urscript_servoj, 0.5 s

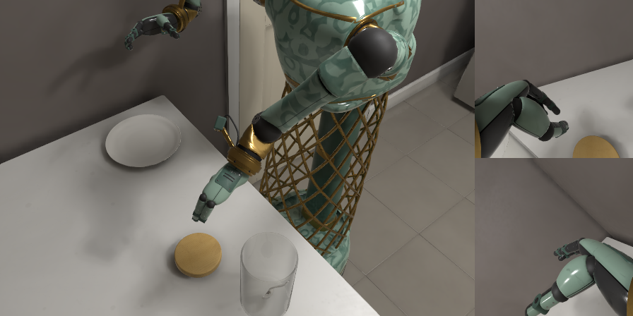R joints 143 10 -27 142 -54 99 101, 399 -162 328, 43 90 11, 90 -43 -5, 81, tips 13 -10 103, 18 89 104, 3 90 105. L joints 130 25 22 110 36 42 -26, 513 182 177, 36 -21 -91, -84 -50 -22, 7, tips 13 -25 104, 13 -51 104, 5 -37 61. Torso joints 658. Camera 734 596 825, -40 -55 -73, -81 59 0
servoj([2.4969, 0.1797, -0.4635, 2.4698, -0.9400, 1.7347, 1.7710]) # right
rq_move(0) # right
set_thumb([0.013, -0.010, 0.103]) # right
set_index([0.018, 0.089, 0.104]) # right
set_middle([0.003, 0.090, 0.105]) # right
servoj([2.2773, 0.4326, 0.3885, 1.9221, 0.6203, 0.7380, -0.4573]) # left
rq_move(234) # left
set_thumb([0.013, -0.025, 0.104]) # left
set_index([0.013, -0.051, 0.104]) # left
set_middle([0.005, -0.037, 0.061]) # left
set_torso([0.658])

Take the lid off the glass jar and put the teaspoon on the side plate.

servoj([2.4971, 0.1792, -0.4636, 2.4688, -0.9395, 1.7332, 1.7721]) # right
servoj([2.5353, 0.2063, 0.0535, 1.8675, 0.9855, 0.2933, -0.9265]) # left
rq_move(236) # left
set_thumb([0.013, -0.025, 0.105]) # left
set_index([0.013, -0.053, 0.106]) # left
set_middle([0.005, -0.037, 0.063]) # left
